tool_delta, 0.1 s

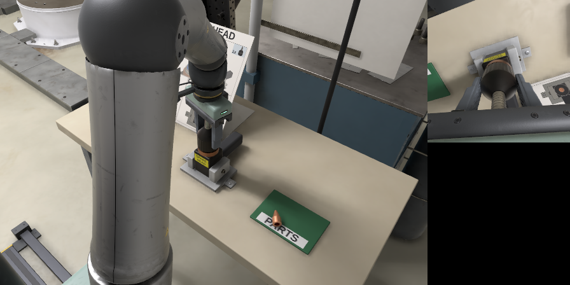R -11 553 619, 0 100 0, -61 0 79, 51. Camera 674, 0 68 73, 100 0 0

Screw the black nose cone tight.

R500500500500500500460
